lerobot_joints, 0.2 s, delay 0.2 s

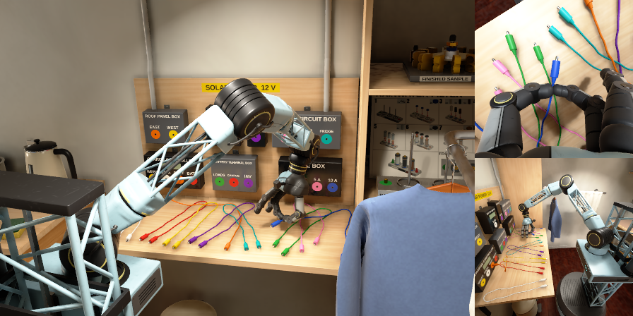R joints 60 50 44 89 -27 71 -73, 635 -331 60, -20 23 -95, 47 88 11, 0, tips 0 -12 158, 30 94 177, 0 6 162, -30 94 177. Torso joints 460. Base. Camera -755 -720 836, 87 34 -35, 35 -94 -5
{"j1.pos": 60.2, "j2.pos": 50.4, "j3.pos": 44.2, "j4.pos": 88.8, "j5.pos": -26.5, "j6.pos": 70.6, "j7.pos": -72.9, "grip.pos": 0, "thumb_x.pos": 0.0, "thumb_y.pos": -12.3, "thumb_z.pos": 158.1, "index_x.pos": 30.3, "index_y.pos": 93.9, "index_z.pos": 176.6, "middle_x.pos": 0.0, "middle_y.pos": 6.2, "middle_z.pos": 162.2, "ring_x.pos": -30.3, "ring_y.pos": 94.4, "ring_z.pos": 176.7, "t1.pos": 460.3, "forward.pos": 0.0, "left.pos": 0.0, "turn_left.pos": 0.0}

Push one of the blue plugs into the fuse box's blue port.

{"j1.pos": 58.8, "j2.pos": 52.2, "j3.pos": 43.4, "j4.pos": 90.7, "j5.pos": -26.1, "j6.pos": 65.7, "j7.pos": -66.4, "grip.pos": 0, "thumb_x.pos": 0.0, "thumb_y.pos": 8.3, "thumb_z.pos": 143.1, "index_x.pos": 30.3, "index_y.pos": 94.1, "index_z.pos": 176.6, "middle_x.pos": 0.0, "middle_y.pos": -27.8, "middle_z.pos": 133.1, "ring_x.pos": -30.3, "ring_y.pos": 94.3, "ring_z.pos": 176.8, "t1.pos": 460.3, "forward.pos": 0.1, "left.pos": 0.0, "turn_left.pos": 0.0}
